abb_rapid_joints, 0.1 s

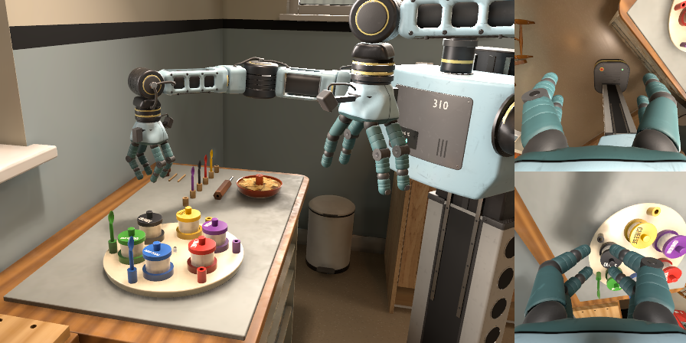R joints 94 48 -94 55 -87 91 60, 578 -414 180, 0 0 -100, -59 81 0, 24, tips 19 -20 131, 19 20 131, -19 20 131, -19 -20 131. L joints 143 37 -119 106 -50 87 -33, 408 141 336, 0 0 -100, 0 -100 0, 112, tips 19 66 131, 19 -66 131, -19 -66 131, -19 66 131. Torso joints 669. Base. Camera 878 641 561, -47 -82 -33, -87 49 2
T_ROB_R: MoveAbsJ [94.5,48.2,-93.8,54.9,-87.3,91.3,60.3], vmax, fine, tool0;
T_ROB_R: g_MoveTo 24.4;
T_ROB_R: Set_thumb [18.6,-20.3,130.8];
T_ROB_R: Set_index [18.6,20.3,131.0];
T_ROB_R: Set_middle [-18.6,19.9,131.1];
T_ROB_R: Set_ring [-18.6,-19.6,130.8];
T_ROB_L: MoveAbsJ [142.7,37.2,-119.3,105.8,-50.0,86.9,-33.4], vmax, fine, tool0;
T_ROB_L: g_MoveTo 111.7;
T_ROB_L: Set_thumb [18.6,66.1,131.0];
T_ROB_L: Set_index [18.6,-66.1,131.0];
T_ROB_L: Set_middle [-18.6,-66.1,131.0];
T_ROB_L: Set_ring [-18.6,66.1,131.0];
Set_torso [669.3];
Set_base [0.0,0.0,0.0];

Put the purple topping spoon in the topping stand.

T_ROB_R: MoveAbsJ [94.3,47.7,-93.9,54.0,-87.3,91.2,59.9], vmax, fine, tool0;
T_ROB_R: g_MoveTo 24.5;
T_ROB_R: Set_thumb [18.6,-20.9,130.9];
T_ROB_R: Set_index [18.6,20.3,130.9];
T_ROB_R: Set_middle [-18.6,19.4,131.4];
T_ROB_R: Set_ring [-18.6,-20.1,130.5];
T_ROB_L: MoveAbsJ [142.4,36.9,-119.3,105.4,-50.0,86.9,-33.6], vmax, fine, tool0;
Set_base [-5.9,6.8,-1.7];
